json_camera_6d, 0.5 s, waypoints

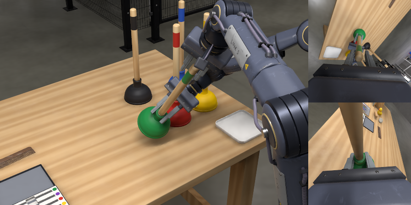R 15 40 1272, -74 67 4, -66 -74 15, 31. L 97 -82 1045, -30 44 85, -80 -60 3, 32. Camera 869, -3 -83 -56
{"right": {"position": [0.015, 0.040, 1.272], "rotation": [-0.124, -0.084, -0.989, -0.657, -0.740, 0.145], "gripper": 0.031}, "left": {"position": [0.097, -0.082, 1.045], "rotation": [-0.521, 0.671, -0.528, -0.801, -0.598, 0.030], "gripper": 0.032}}

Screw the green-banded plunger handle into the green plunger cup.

{"right": {"position": [0.015, 0.039, 1.271], "rotation": [-0.125, -0.089, -0.988, -0.658, -0.738, 0.149], "gripper": 0.022}, "left": {"position": [0.097, -0.081, 1.044], "rotation": [-0.218, 0.835, -0.506, -0.930, -0.334, -0.150], "gripper": 0.000}}
